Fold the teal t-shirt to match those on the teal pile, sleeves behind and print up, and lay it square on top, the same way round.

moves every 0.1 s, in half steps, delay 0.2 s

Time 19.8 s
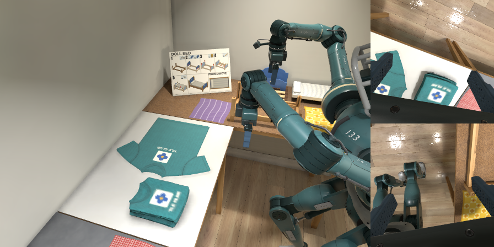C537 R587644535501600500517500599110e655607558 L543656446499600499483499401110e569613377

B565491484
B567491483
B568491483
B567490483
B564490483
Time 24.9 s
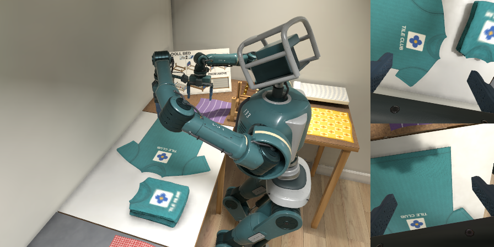C537 R512695571499599489597499477110e583650599 L475657488499600499471499404110e492613415

R490498499510508498500e486484497
R493498499507506499500e486492497
R494498500506504500500
R497500500
hold
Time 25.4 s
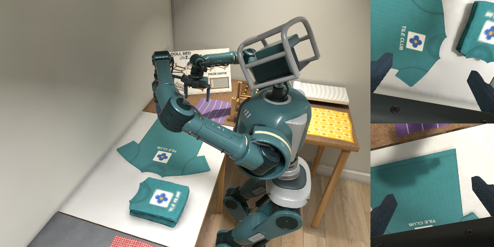C537 R509694571500600499596500471110e578646598 L475656488499600499471499404110e492612415

hold
R500506500500500500460 L501512499500494500460
R500512500500500500460 L501524496500486500460
R500516500501500499460 L501532496500480500460
R500518500500500500460 L501534496500478500460
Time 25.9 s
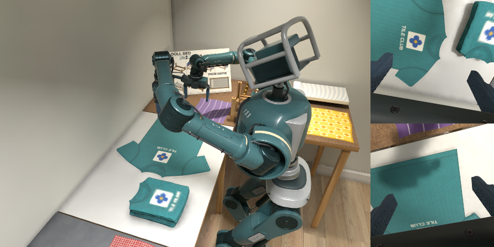C537 R509695571500600500595500470100e578646598 L475659487499600499475499403097e491613414

R500520500500500500460 L500538494500478500460
R501520501500500500464 L500542494500476500467
R500522500 L503544494500472500500
R499524501 L503548494500470500500
R499526501 L503550494500470500500
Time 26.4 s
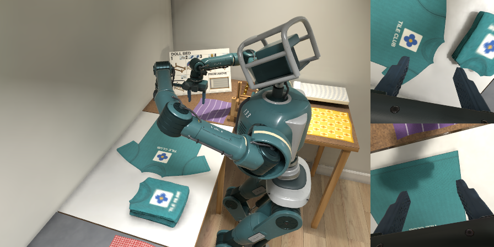C537 R509700571500600500595500470059e579648599 L476668486499600499494499400057e490616412

R500526500e500502500 L501552493500470500500
R500526500 L501552493501468499500
R500526500 L503556491500466500500
R501528501 L503556491500466500500
R501528501 L503558491500466500500e496510496
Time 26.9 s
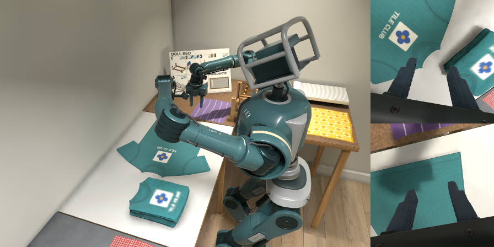C537 R509707571500600500595500470046e578649599 L476682484500600499523499403046e488620410

R499530501 L501558493500466500500
R499530501 L501556493500466500500
R500530500 L503556491500464500500
R500528500 L503558491500464500500
R500528500 L501556493500466500500
